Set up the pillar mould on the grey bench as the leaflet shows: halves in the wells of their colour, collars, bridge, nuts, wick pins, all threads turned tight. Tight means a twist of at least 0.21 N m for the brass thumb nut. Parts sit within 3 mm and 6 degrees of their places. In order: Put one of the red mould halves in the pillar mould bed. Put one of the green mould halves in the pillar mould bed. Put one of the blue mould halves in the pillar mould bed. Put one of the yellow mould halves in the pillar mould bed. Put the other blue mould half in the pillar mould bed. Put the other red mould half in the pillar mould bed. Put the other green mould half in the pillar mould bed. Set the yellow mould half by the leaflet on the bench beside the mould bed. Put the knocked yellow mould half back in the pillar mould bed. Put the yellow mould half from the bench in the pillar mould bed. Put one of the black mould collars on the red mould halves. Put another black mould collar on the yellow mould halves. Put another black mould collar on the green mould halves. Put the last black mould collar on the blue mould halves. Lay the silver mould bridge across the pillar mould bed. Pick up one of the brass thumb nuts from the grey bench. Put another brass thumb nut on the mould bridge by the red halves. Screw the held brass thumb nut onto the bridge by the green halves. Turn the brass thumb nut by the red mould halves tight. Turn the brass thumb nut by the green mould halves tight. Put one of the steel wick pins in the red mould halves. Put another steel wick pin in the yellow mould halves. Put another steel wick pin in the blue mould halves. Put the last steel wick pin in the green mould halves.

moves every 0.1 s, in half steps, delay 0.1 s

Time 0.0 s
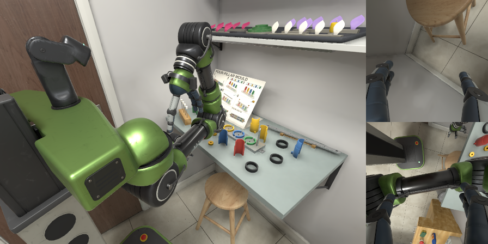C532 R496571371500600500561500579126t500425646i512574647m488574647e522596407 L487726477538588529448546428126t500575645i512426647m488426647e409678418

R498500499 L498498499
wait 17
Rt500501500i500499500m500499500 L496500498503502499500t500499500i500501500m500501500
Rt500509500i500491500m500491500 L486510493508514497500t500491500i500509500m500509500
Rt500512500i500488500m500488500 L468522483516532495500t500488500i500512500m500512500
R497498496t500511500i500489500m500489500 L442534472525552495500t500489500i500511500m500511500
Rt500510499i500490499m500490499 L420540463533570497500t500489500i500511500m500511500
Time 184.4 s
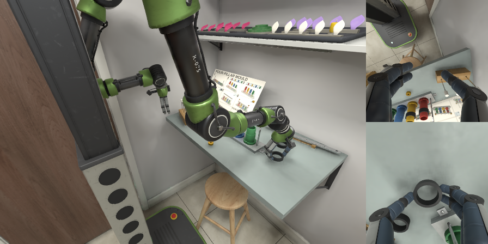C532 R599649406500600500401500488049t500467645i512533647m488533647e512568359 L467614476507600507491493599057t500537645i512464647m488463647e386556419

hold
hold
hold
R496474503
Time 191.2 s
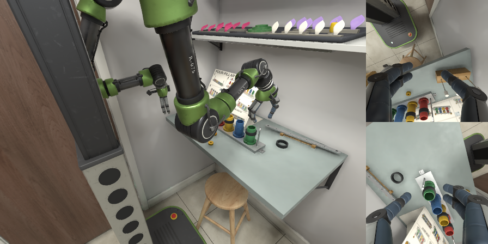C532 R583604419500600501402500482063t500459645i512540647m488540647e504569358 L467614476507600507491493599057t500537645i512464647m488463647e386556419

R513444432498512499500
R506466458498508499500
R502482479
hold
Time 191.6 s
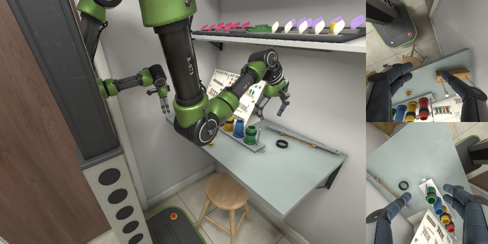C532 R584597411500600501401500487063t500459645i512540647m488540647e504570356 L467614476507600507491493599057t500537645i512464647m488463647e386556419

hold
hold
L498500499
R498506499 L498506499
R498516499e500516500 L498516499e501516498
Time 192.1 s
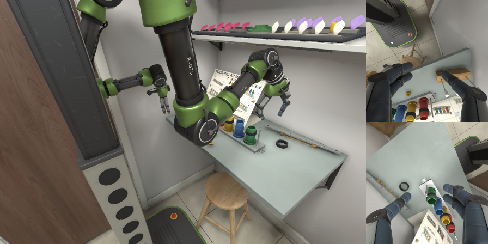C532 R584597411500600500401500488063t500459645i512540647m488540647e504570356 L467614476507600507491493599057t500537645i512464647m488463647e386556419

R498530499e500532500 L498530499e500532500
R498544499e500548500 L498544499e500548500
R498558499e498554499 L498558499e500554500
R498564499e498556499 L498564499e500556500
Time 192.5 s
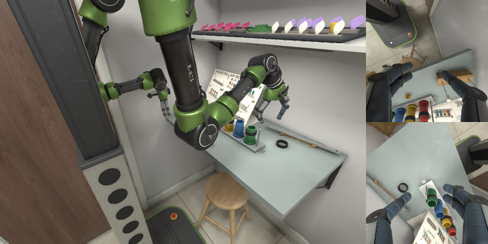C532 R584603411500600500401500488063t500459645i512540647m488540647e504576356 L467620476507600507491493599057t500537645i512464647m488463647e386562419

R499566497e496556498 L499566497e500556500
R499558497e500556500 L499558497e500556500
R499554497e500556500 L499554497e500556500
R498554499e500556500 L498554499e500556500
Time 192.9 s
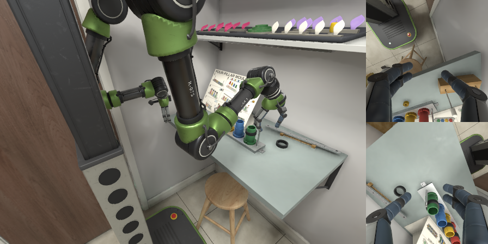C532 R584613411500600500401500488063t500459645i512540647m488540647e504585356 L467630476507600507491493599057t500537645i512464647m488463647e386571419

R498556499e500556500 L498556499e501556498
R498556499e500556500 L498558499e501556498
R498554499e500556500 L498554499e500556500
R498552499e500556500 L498552499e500556500
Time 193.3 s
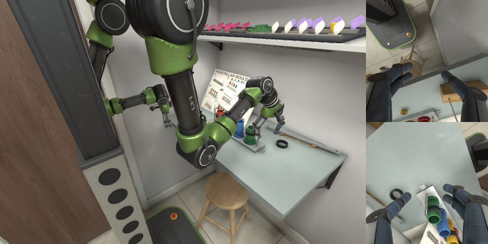C532 R584622411500600500401500488063t500459645i512540647m488540647e504594356 L467639476507600507491493599057t500537645i512464647m488463647e386579419

R498554499e500556500 L498554499e500556500
R498556499e500556500 L498556499e500556500
R498554499e500556500 L498556499e500556500
R498554499e500556500 L501554498e500556500
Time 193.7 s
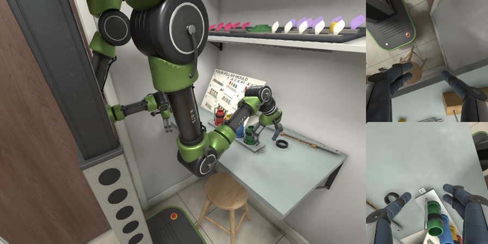C532 R584631411500600500401500488063t500459645i512540647m488540647e504602356 L467648476507600507491493599057t500537645i512464647m488463647e386588419

R498552499e500556500 L501552498e500556500
R498548499e502556501 L501548498e500556500
R499538497e504552502 L498538499e500552500
Re504536502 L498524499
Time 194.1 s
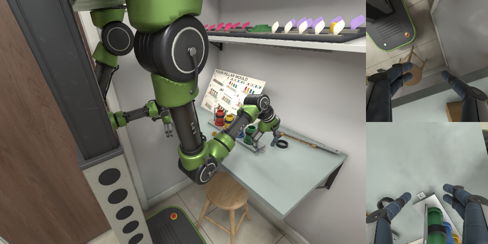C532 R584639411500600500401500488063t500459645i512540647m488540647e504611356 L467656476507599507491493599057t500537645i512464647m488463647e386597419

hold
hold
R498502499
hold
hold
